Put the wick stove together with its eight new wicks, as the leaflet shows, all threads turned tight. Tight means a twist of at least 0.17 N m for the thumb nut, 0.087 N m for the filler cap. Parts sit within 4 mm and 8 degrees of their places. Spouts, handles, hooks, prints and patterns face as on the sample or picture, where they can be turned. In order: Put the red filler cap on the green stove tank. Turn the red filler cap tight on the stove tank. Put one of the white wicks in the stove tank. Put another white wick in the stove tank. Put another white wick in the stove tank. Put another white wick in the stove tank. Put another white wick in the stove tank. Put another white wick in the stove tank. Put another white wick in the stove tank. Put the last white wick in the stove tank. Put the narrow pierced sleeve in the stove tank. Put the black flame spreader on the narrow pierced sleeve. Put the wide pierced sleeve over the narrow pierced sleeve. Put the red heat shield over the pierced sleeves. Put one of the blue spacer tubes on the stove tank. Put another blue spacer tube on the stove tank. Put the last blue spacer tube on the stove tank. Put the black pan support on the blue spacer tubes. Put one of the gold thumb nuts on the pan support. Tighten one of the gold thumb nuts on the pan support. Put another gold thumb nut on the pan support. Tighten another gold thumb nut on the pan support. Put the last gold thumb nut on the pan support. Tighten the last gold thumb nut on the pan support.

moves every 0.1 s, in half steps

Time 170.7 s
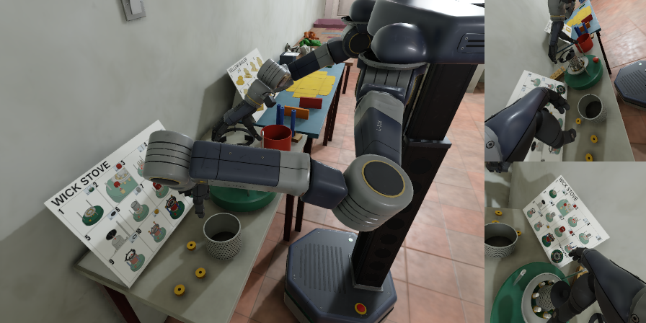C536 R490618436500600500401500484096t515475617i521618617m504618619r488618615l471616594e532594515 L474608357499600500507500400039t515480624i523427626m506426626r490460565l479461560e545572326

R484510405500478500500t500502501m500499500e473478438 L540494426e534490485
R483512403499476502500t500509503i500492503m500495501e476476437 L542494426e533488487
R482512405499478502500t500498498i500499501m500499501e482480431 L535498439e525494491
R484512405499480502500t500499499e488480427 L526504456
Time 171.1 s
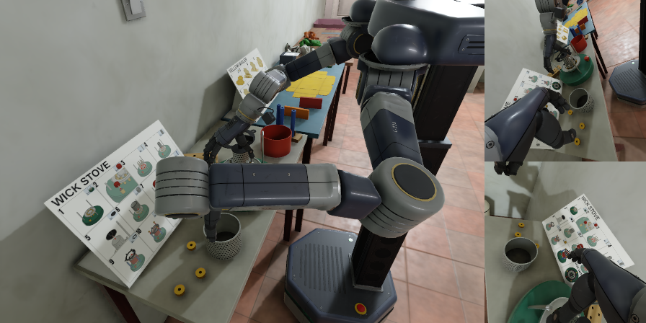C536 R486621414500600501406501467096t515479618i521614619m504615620r488617616l472613596e527590500 L481608342499600501507501400039t515480624i523427626m506426626r490460565l479461560e553570323

R482514405497480501500t500507502i500497501m500498500e493480424 L516506476
R482520405497480501500t500499500i500501500m500501500e500484423 L507502492
R484532410499478502500t500498499i500502499e506486425
R486544415499476502500e512490427
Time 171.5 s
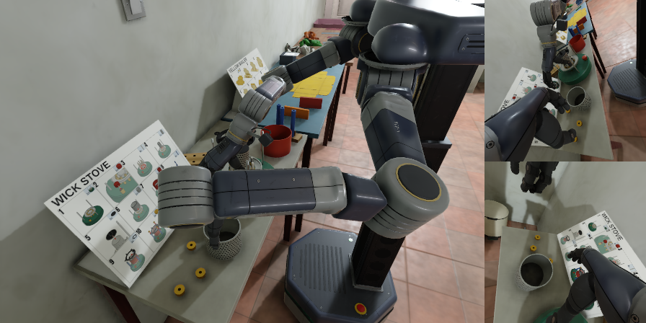C536 R481627393500600501412501452096t515479618i521615619m504616620r488617616l472613596e527585483 L482608340500600500507500400039t515480624i523427626m506426626r490460565l479461560e555570323

R486558426497478501500
R489572440497482501500t500499500
R494574461499486502500
R498562484499488502500
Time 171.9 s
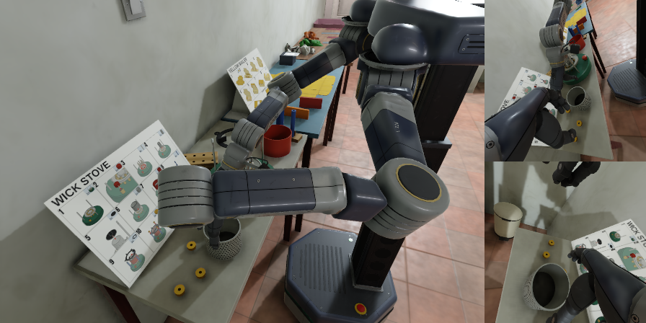C536 R479643381500600501420501441096t515478618i521615618m504616620r488617616l472613596e532586469 L482608340500600500507500400039t515480624i523427626m506426626r490460565l479461560e555570323

R501540498497492501500
R501516503
hold
R503500503
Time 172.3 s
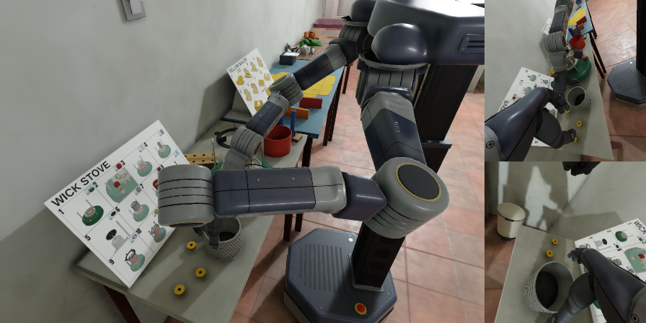C536 R478646381500600500421500439096t515478618i521615618m504616620r488617616l472613596e533588468 L482608340500600500507500400039t515480624i523427626m506426626r490460565l479461560e555570323

hold
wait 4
R503498503
hold
hold
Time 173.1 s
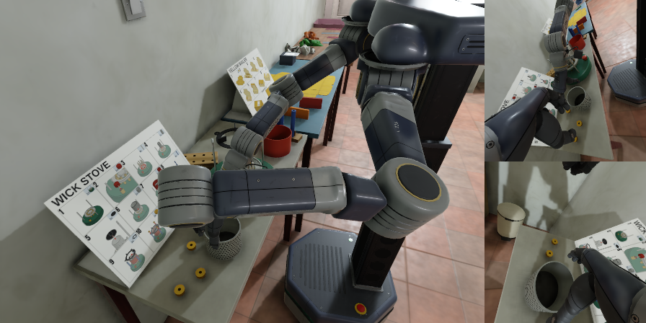C536 R479647381500600500421500439096t515478618i521615618m504616620r488617616l472613596e533588469 L482608340500600500507500400039t515480624i523427626m506426626r490460565l479461560e555570323

R505512504
R507528503
R507532503
R504526501
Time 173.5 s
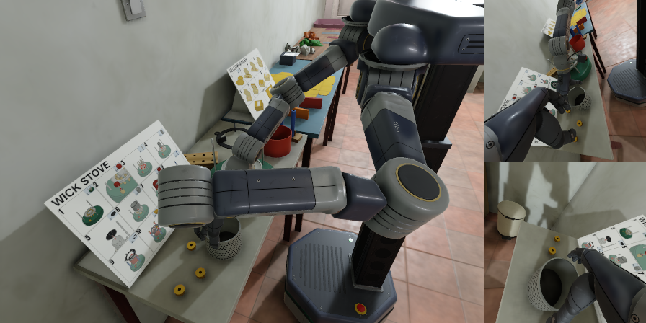C536 R479652381500600500421500439096t515478618i521616618m504616620r488617616l472613596e534590468 L482608340500600500507500400039t515480624i523427626m506426626r490460565l479461560e555570323

R501516503
hold
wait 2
Rt500505503i500495503m500494503r500495503l500494505
hold
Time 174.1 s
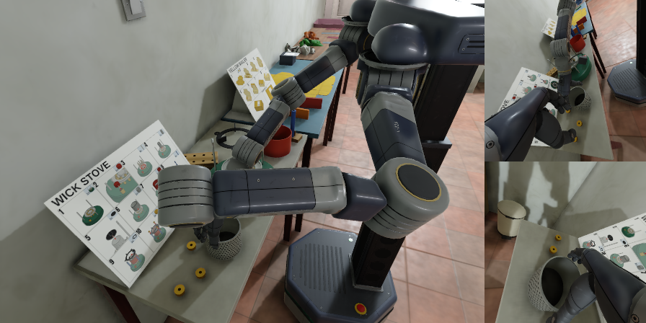C536 R479654381500600500421500439096t515479618i521614619m504615621r488615617l472612597e535591468 L482608340500600500507500400039t515480624i523427626m506426626r490460565l479461560e555570323

R504498501i500495503m500494503r500495503
Rt500506503i500495503m500495503r500495503l500494504
Ri500495503m500495502r500496503l500495503
Rt500505502i500499500m500495501r500495502l500496503
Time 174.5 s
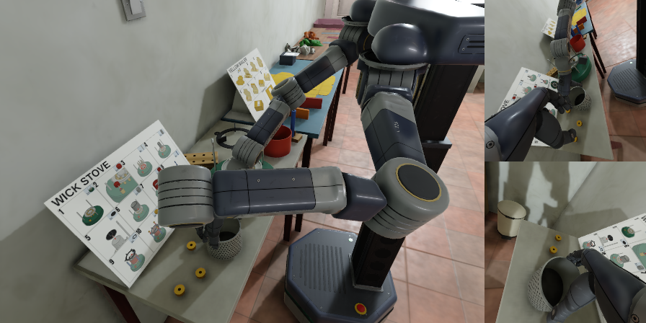C536 R479654381500600500421500439096t515486622i521609623m504607625r488609621l472604603e535591468 L482608340500600500507500400039t515480624i523427626m506426626r490460565l479461560e555570323

R503498503t500501500m500495500r500494501
Rt501511503i500493503m500498501r500494500l500498501
Rt501523505i500488504m500496501
Rt501533505i500484504m500493501
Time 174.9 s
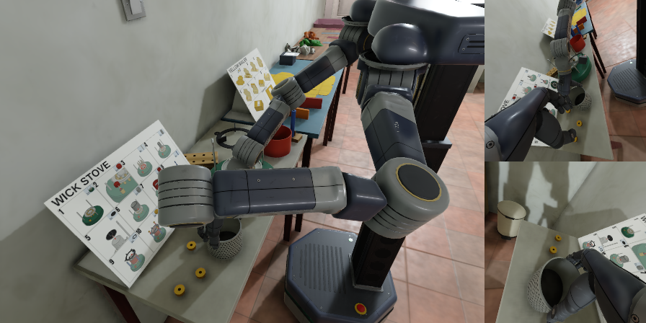C536 R479654381500600500421500439096t515486622i521608624m504605625r488602622l472599605e535591468 L482608340500600500507500400039t515480624i523427626m506426626r490460565l479461560e555570323

hold
Rt500534504i499479505m500488500r500496500l500499500
hold
Rm500487501r500495501
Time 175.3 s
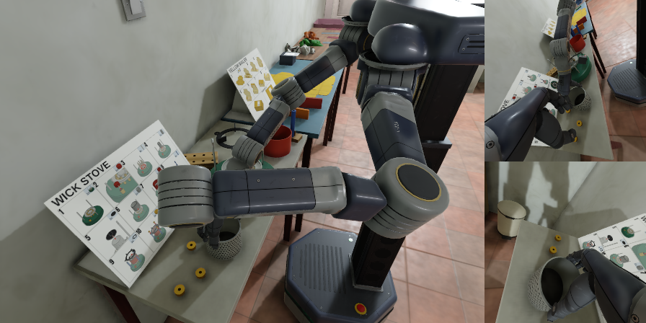C536 R479653381500600500421500439096t515489623i521608623m504605625r488601621l473595607e535591468 L482608340500600500507500400039t515480624i523427626m506426626r490460565l479461560e555570323

L504498501
R503488503
R503466503500504500500
R502434501500506500500e484474507
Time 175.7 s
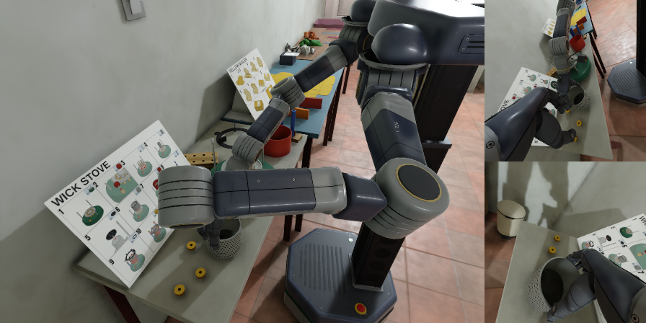C536 R479650381500600500420500440096t515488623i521607624m504605625r488600622l473594607e534590469 L482609340500600500507500400039t515480624i523427626m506426626r490460565l479461560e555570323

R504410501500508500500e478464506
R504398501499510502500e480460503
R504396501500510500500
R504398506500512500500
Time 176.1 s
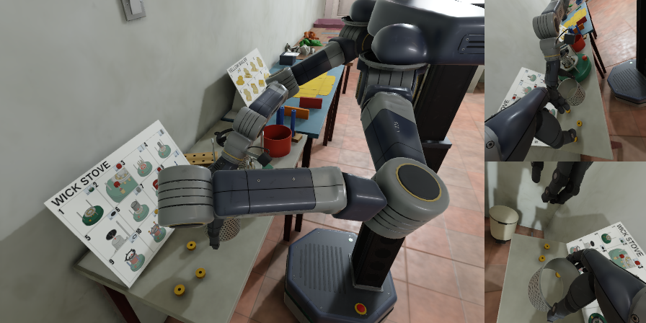C536 R479629381500600500416500446096t515488623i521607624m504605625r488600622l473594607e529582470 L482608340500600500507500400039t515480624i523427626m506426626r490460565l479461560e555570323

R505400515500512500500
R508402529500512500500
R511408543500514500500e480464522
R513420559500516500500e480470535
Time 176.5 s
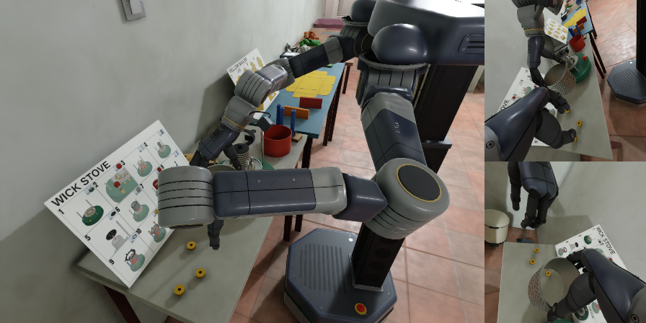C536 R480608387500600499411499455096t515488623i521607624m504605625r488600622l473594607e526575474 L482609340500600500507500400039t515480624i523427626m506426626r490460565l479461560e555570323

R518434574501516498500e482482546
R520450585501516498500e485496559
R521468594502516501500e489506565
R521484599502514501500e494512571
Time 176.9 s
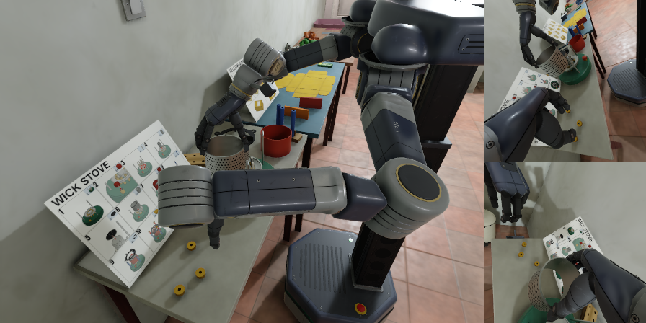C536 R484597405499600500406499466096t515488623i521607624m504605625r488600622l473595607e522573487 L482608340500600500507500400039t515480624i523427626m506426626r490460565l479461560e555570323

R523494599501514498500t499533504i499481505m501488501e499520573
R522500601501514498500e505522575
R522504601501514498500e510524573
R523508599501516498500e515526571
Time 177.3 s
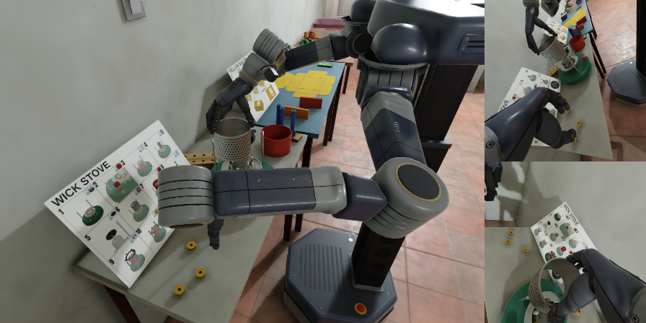C536 R489596427499600499403499477096t514488623i521607624m504605625r488600622l473595607e523578505 L482608340500600500507500400039t515480624i523427626m506426626r490460565l479461560e555570323

R523512599501516498500e520526568
R520516585501512498500e523526563
R515522560501506498500e521524545
R509520532
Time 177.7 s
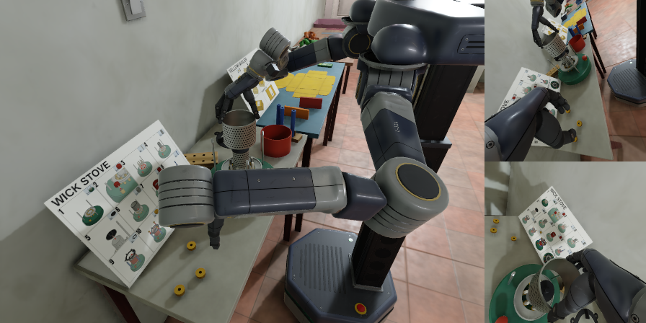C536 R493600445500600499401500486096t514488623i521607624m504604625r488600622l473595607e528584518 L482608340500600500507500400039t515480624i523427626m506426626r490460565l479461560e555570323

R504508512502502501500
hold
hold
hold
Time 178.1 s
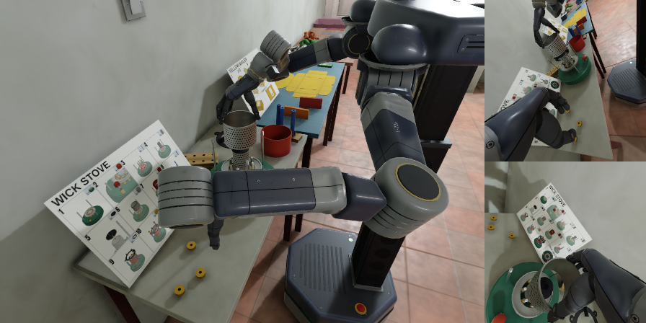C536 R493601446500600500401500487096t514488623i521607624m504604625r488600622l473595607e529585519 L482609339500600500507500400039t515480624i523427626m506426626r490460565l479461560e555570323

hold
R503524503496500499500
R501550503494500500500
R501566503494500500500t501534505i498482505
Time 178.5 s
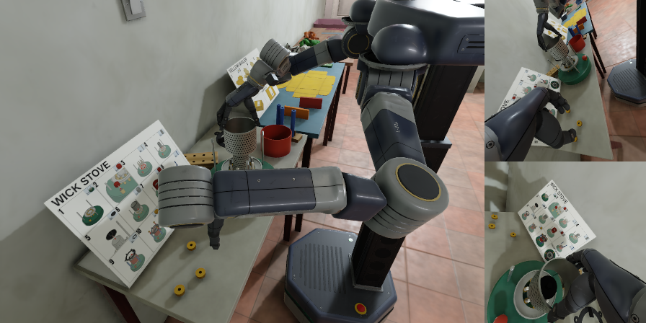C536 R493608446500600497401500487096t514488623i521607624m504604625r488600622l473595607e531589521 L482608340500600500507500400039t515480624i523427626m506426626r490460565l479461560e555570323

R502576501494500500500e534544522
R502578501496500500500
R502572501
R504554501
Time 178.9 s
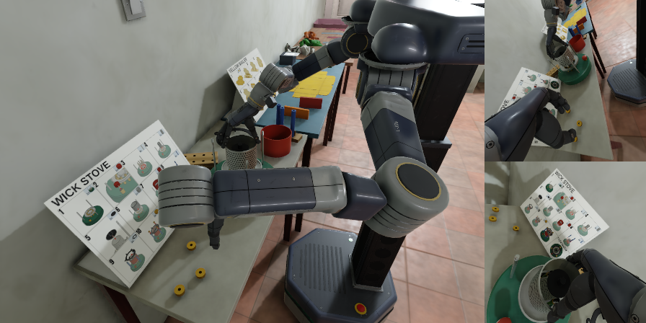C536 R493625446501600495401500487096t514487623i521606624m504604625r488599622l473596607e539599524 L482609340500600500507500400039t515480624i523427626m506426626r490460565l479461560e555570323

R503532503
R501520503
R502516501
R502510501
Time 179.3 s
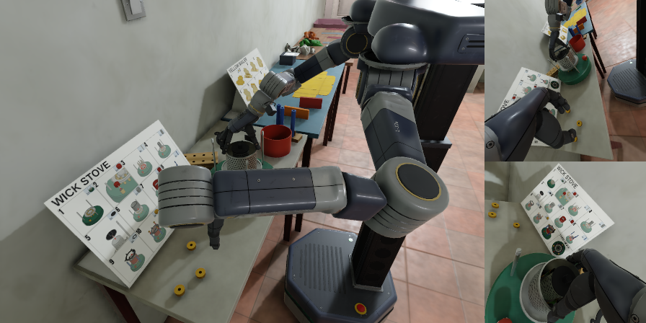C536 R493630446500600495401499487096t514486622i521606624m504604625r488599622l473596607e542602525 L482608340500600500507500400039t515480624i523427626m506426626r490460565l479461560e555570323

hold
Rt502535505i498484504m501490501
hold
Rt501526505i499488503m501493500r501498500
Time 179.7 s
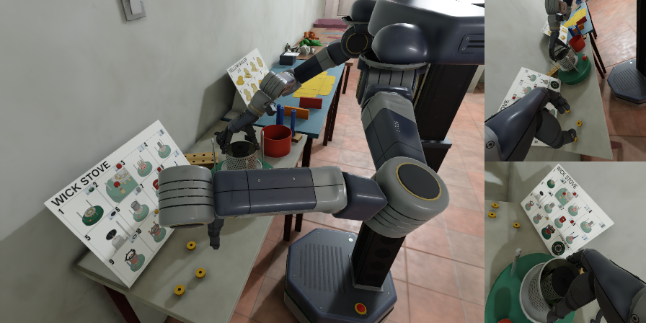C536 R492630446500600495401499487096t515487623i520606624m504604626r488599622l473596606e542602525 L482609340500600500507500400039t515480624i523427626m506426626r490460565l479461560e555570323

Rt500508502i500496501m500497500r500499500l500501500
R503500503t499499500i500501500m500501500r500501500
Rt499498499i500502499m500503500r500503500l500502499
R504494501t500498499i500504498m500504499r500504500l500503499
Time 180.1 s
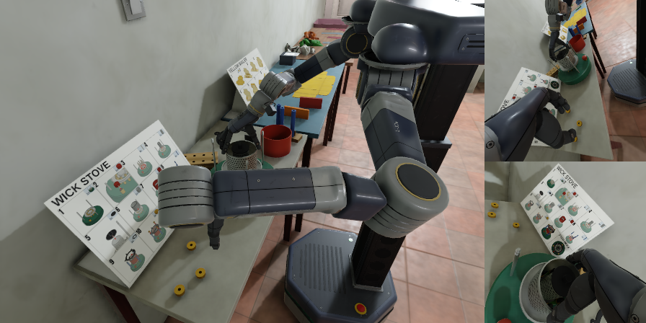C536 R492630446500600495401499487096t514483621i521607624m504606625r488601622l473598606e542602525 L482609340500600500507500400039t515480624i523427626m506426626r490460565l479461560e554570323

R507476505500498500500t500497498i500505497m500505498r500505500l500503498
R510462513500496500500t500492495i500514491m500512492r500513495l500513491e491482512
R521472539500494500500t501486491i500521485m500519487r500522487l498523482e512490535
R534488561500488500500t500484487i500518486m500514489r500523484l496525479e540506557
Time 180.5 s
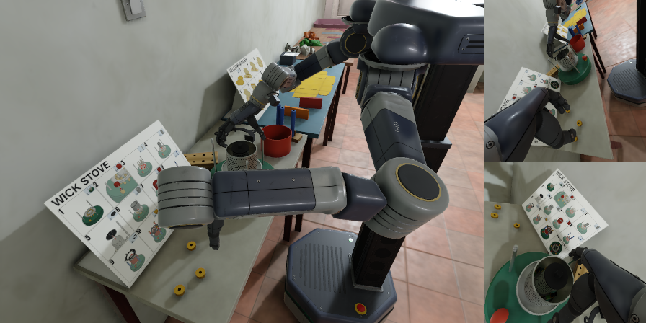C536 R496624452500600495401499483096t515472614i521623613m503622615r488620613l472614595e542600528 L482609339500600500507500400039t515480624i523427626m506426626r490460565l479461560e555570323

R539500565500478500500t499490491i500511491m500512491e556512565
R537504560502468501500t500495494r500507494e562508566
R538510562502464501500e573504565
R540512567502464501500e585500568
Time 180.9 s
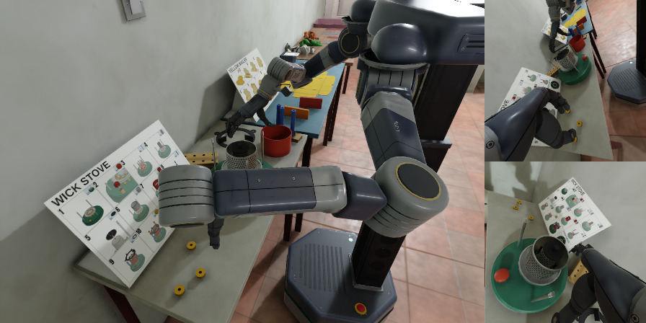C536 R504626466501600496409499460096t515464606i521630607m503630609r487630604l469625583e557602543 L482608340500600500507500400039t515480624i523427626m506426626r490460565l479461560e555570323

R543512575502464501500
R549514584502462501500
R549516588502462501500
R549518588502464501500
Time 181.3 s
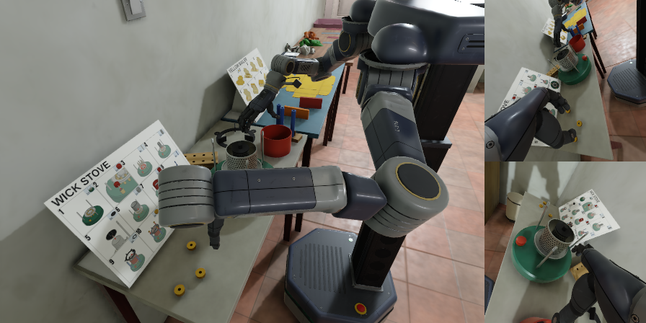C536 R514629484500600497424499435096t515464606i521630607m503630609r487630604l469625583e581600557 L483608340500600500507500400039t515480624i523427626m506426626r490460565l479461560e554570323

R546518580502464501500
R542520573503462499500
R536522566503462499500
R534524561502464501500
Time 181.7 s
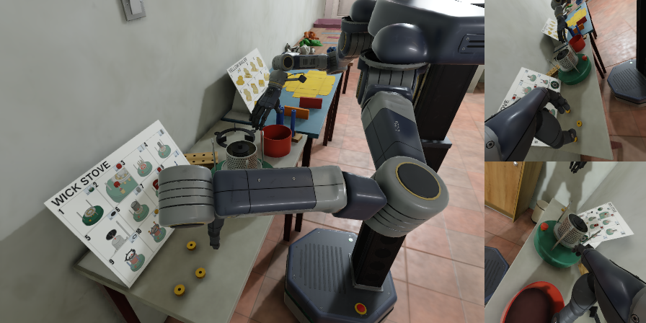C536 R523634499501600499445499416096t515464606i521630607m503630609r487630604l469625583e599595561 L482608340500600500507500400039t515480624i523427626m506426626r490460565l479461560e554570323

R535532559502470501500e547488501
R535542557502476501500e544492498
R527546545502482501500
R517544528502486501500
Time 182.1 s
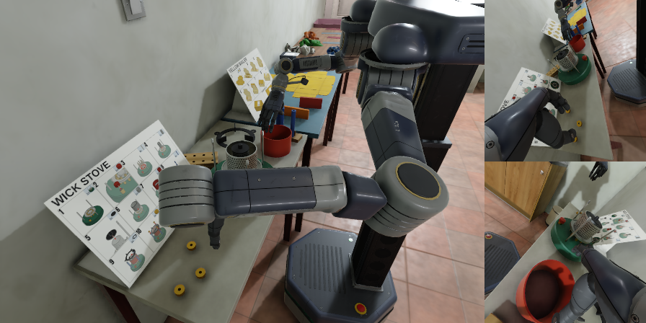C536 R530643510500600500460500408096t515464606i521630607m503630609r487630604l469625583e609594561 L483608340500600500507500400039t515480624i523427626m506426626r490460565l479461560e554570323

R508528512500492500500
hold
hold
hold
hold
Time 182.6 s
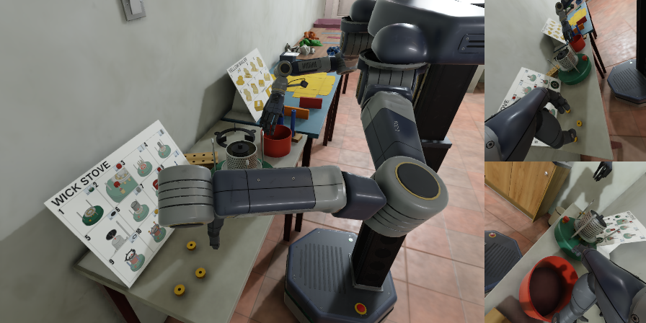C536 R530646511500600499462500408096t515464606i521630607m503630609r487630604l469625583e610595560 L482608340500600500507500400039t515480624i523427626m506426626r490460565l479461560e554570323

hold
hold
R500500500
hold
R500500500
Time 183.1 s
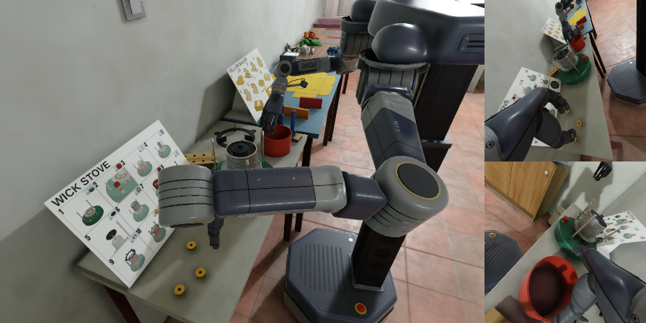C536 R530646511500600500462500408096t515464606i521630607m503630609r487630604l469625583e610595560 L482608340500600500507500400039t515480624i523427626m506426626r490460565l479461560e554570323

hold
hold
R504512501
R504522501
R501526503
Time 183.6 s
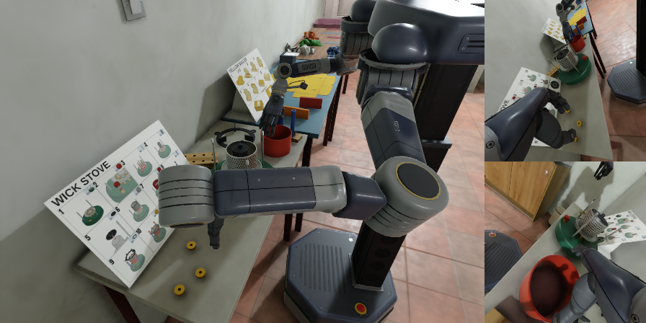C536 R530648511500600500462500408096t515464606i521630607m503630609r487630604l469625583e610596559 L482608340500600500507500400039t515480624i523427626m506426626r490460565l479461560e554570323

R502526501
R502524501
R502522501
hold
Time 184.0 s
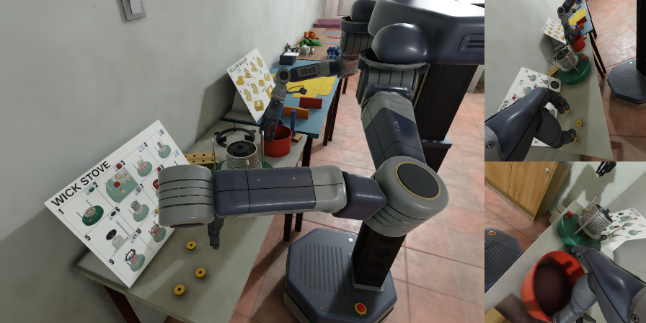C536 R530654511500600499462500408096t515464606i521630607m503630609r487630604l469625583e610598558 L482608340500600500507500400039t515480624i523427626m506426626r490460565l479461560e554570323

R502504501
hold
hold
Rt500504504i500494505m501495504r500496504l501496505
Rt500505505i500493506
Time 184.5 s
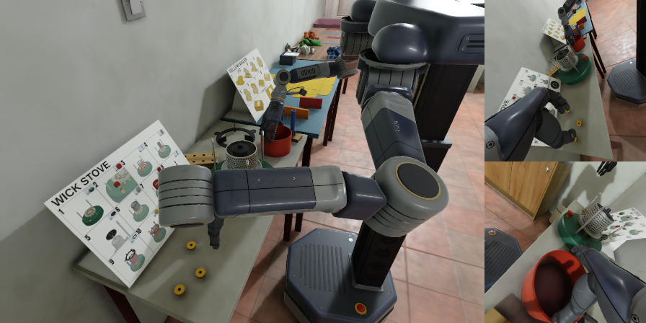C536 R530654511500600500462500408096t515464607i521629609m504629610r488630605l470624584e610599557 L482608340500600500507500400039t515480624i523427626m506426626r490460565l479461560e554570323

Ri500493505m500495504r500496504l502495505
Rt500503503i500493505m500495504r500495504l502495505
Rt500498498i500494504m500495504r500495504
Ri500499500m500495504r500495504
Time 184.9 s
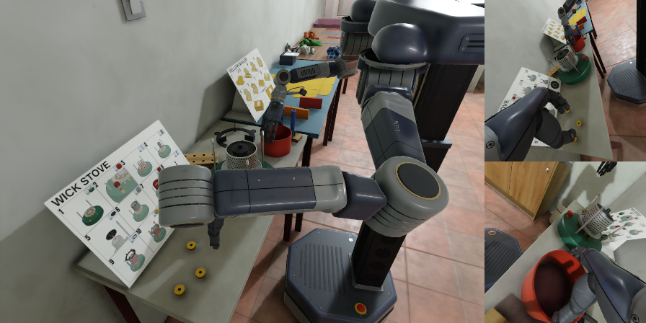C536 R530654511500600500462500408096t515468611i521622614m504623615r488624610l471618591e610599557 L482608340500600500507500400039t515480624i523427626m506426626r490460565l479461560e554570323

Ri500500499m500495503r500495504l500497503
Rm500495504r500495504l500497503
Rt500501501m500499500r500495503l500496504
Rt500509506i500495503m500498500
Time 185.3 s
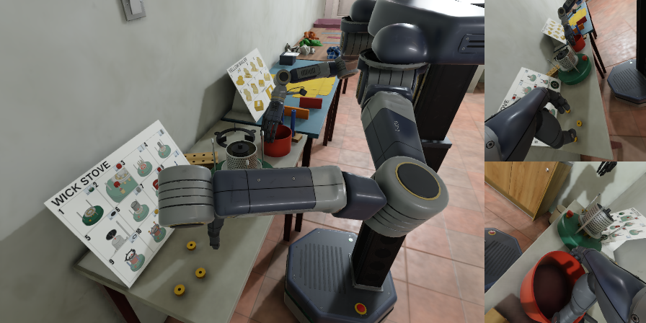C536 R530654511500600499462500408096t515466609i521621614m504618619r488617616l472614595e610599557 L482608340500600500507500400039t515480624i523427626m506426626r490460565l479461560e554570323

Rt500517510i500490505m500495501
Rt501518510i500490505m500493502
Rt501514508
Rt500514507i499488505m500490502r500496501l500499501
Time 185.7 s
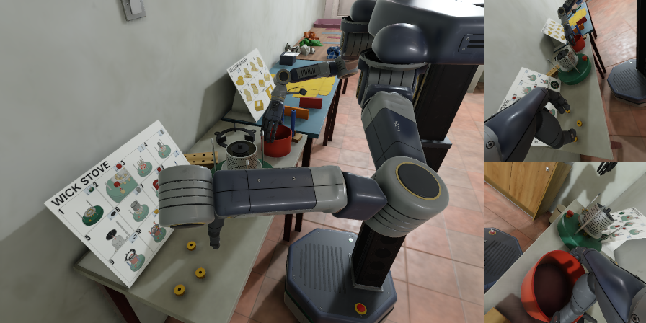C536 R530654511500600500462500408096t516472613i521620615m504619618r488616616l472613596e610598558 L483608340500600500507500400039t515480624i523427626m506426626r490460565l479461560e554570323

Rt499514507m500490503
Rt498517507i500484507m500487504l500497502
hold
R504496501t496517507i500482507m501486504
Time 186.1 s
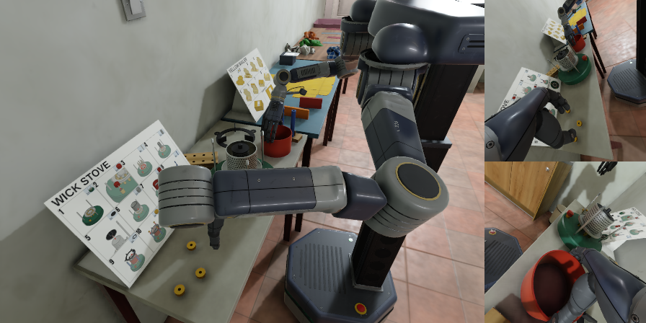C536 R530654511500600500462500408096t517473615i521621615m504619618r487615616l472609599e610598558 L482608340500600500507500400039t515480624i523427626m506426626r490460565l479461560e554570323

R504476501500502500500
R502448501499506502500
R502418501499510502500t497515506m501485504r501496502e502470518
R502400501500512500500e497460525
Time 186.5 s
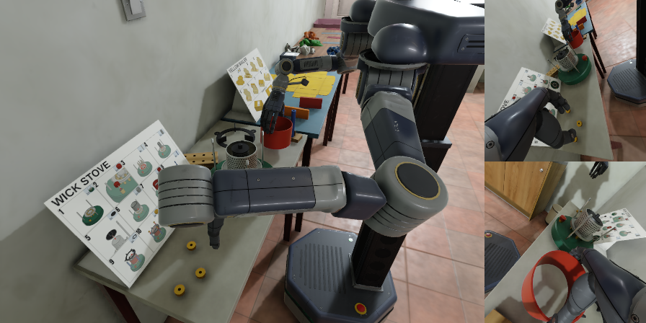C536 R530640511500600500457500410096t516473616i521620615m504619619r488615616l472609599e611595560 L482608340500600500507500400039t515480624i523427626m506426626r490460565l479461560e554570323

R501394496498514499500e491460522
R498394493498516499500t496514505i499482507r501494502e485460522
R493396484500516500500e471456525
R487400473500516500500t496513505e457454526
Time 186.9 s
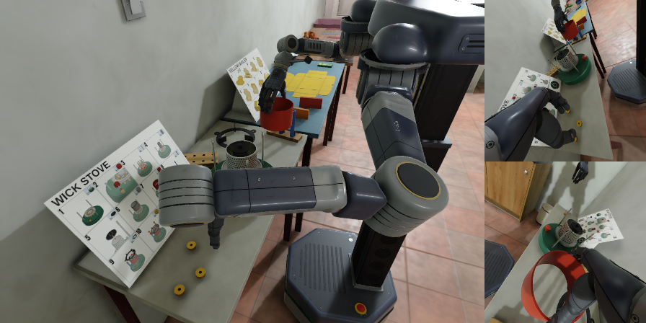C536 R528617508500600500446500416096t516473616i521620615m504619619r488615617l472609599e608585565 L483608340500600500507500400039t515480624i523427626m506426626r490460565l479461560e554570323

R478408459500518500500e438448527
R470418445500520500500t495512504e419444524
R463434431498522499500e403442516
R458450421498524499500
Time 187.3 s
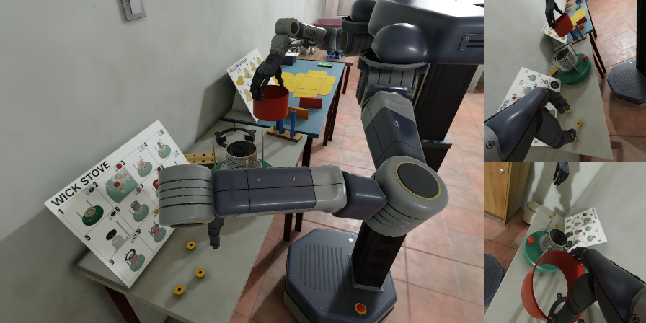C536 R522602497500600500435500424096t516474616i521620615m504619619r488615617l472609599e590572570 L482608340500600500507500400039t515480624i523427626m506426626r490460565l479461560e554570323

R455466413500522500500
R452478410499520502500i499481507m501484504r501493503
R452490410499520502500e381458459
R452498410497520501500e387462444
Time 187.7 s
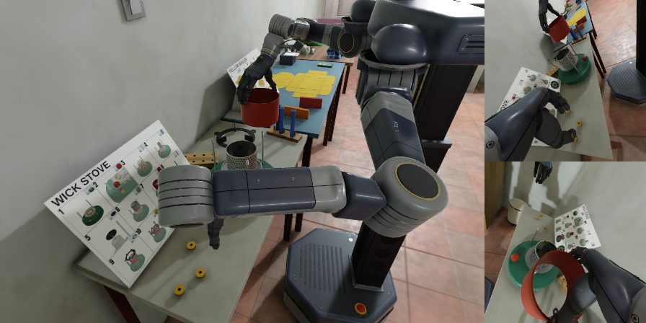C536 R509596475500600501423500436096t516474616i521620615m504619619r488615617l472609599e562561564 L482609340500600500507500400039t515480624i523427626m506426626r490460565l479461560e554570323

R451500407497520501500t496511504i498480507m501483504r501491503e389470428
R450504409500522500500e394478419
R451510412500522500500e408482412
R454514415499518502500e425488417
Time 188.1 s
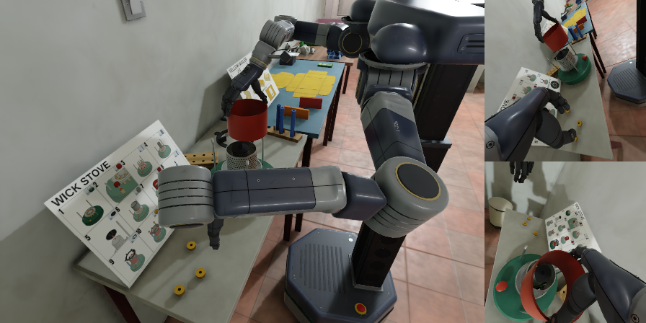C536 R497598454500600500414500449096t517474616i521620615m504619619r488614617l472609599e539555547 L482609340500600500507500400039t515480624i523427626m506426626r490460565l479461560e555570323

R465518437499512502500
R479522461500508500500
R491516486
hold
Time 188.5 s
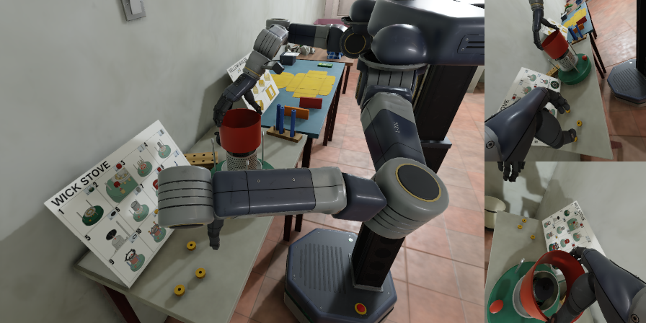C536 R493601446500600500411500453096t517474616i521620615m504619619r488614617l472609599e531556536 L482608340500600500507500400039t515480624i523427626m506426626r490460565l479461560e555570323

R503500503t494512504i499479508r502491503
hold
hold
hold
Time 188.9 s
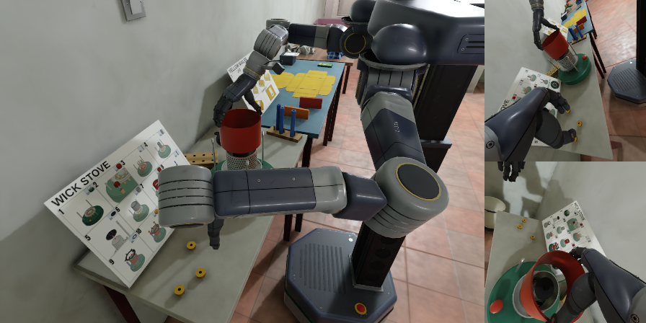C536 R493602446500600500412500453096t517474616i521620616m504618619r488614617l472609599e531556536 L482609340500600500507500400039t515480624i523427626m506426626r490460565l479461560e555570323

R501520503
R500546504
R502564505e503534503
R502572505e504536501
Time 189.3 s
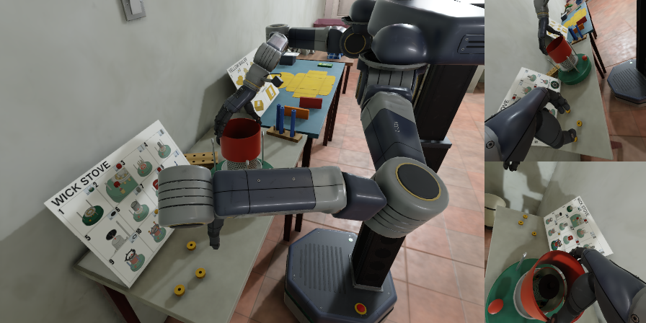C536 R492613446500600500412500453096t517474616i521620616m504618619r488614617l472609599e531561537 L482608340500600500507500400039t515480624i523427626m506426626r490460565l479461560e555570323

R503576503e504542500
R502574501e504542500
R502556501e503532497
R503536503e503518499
